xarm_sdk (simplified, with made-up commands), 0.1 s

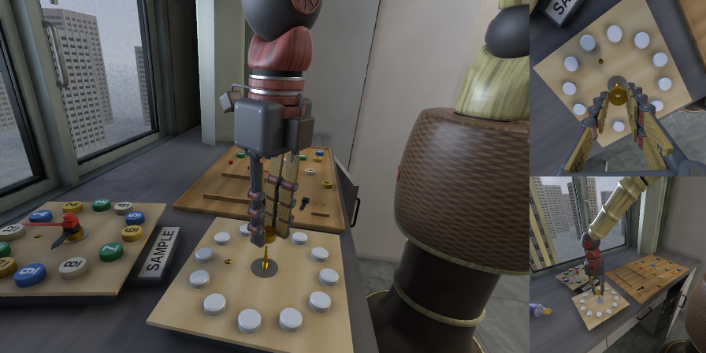R 410 530 119, 0 -1 -100, -31 -95 1, 27. Base. Camera 300 835 334, 34 -86 -39, -92 -38 5
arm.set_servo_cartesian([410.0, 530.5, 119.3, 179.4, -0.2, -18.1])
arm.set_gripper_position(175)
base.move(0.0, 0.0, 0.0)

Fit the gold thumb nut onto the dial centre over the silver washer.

arm.set_servo_cartesian([409.4, 531.9, 114.2, 180.1, 0.0, -17.8])
arm.set_gripper_position(0)
base.move(0.0, 0.1, 0.0)
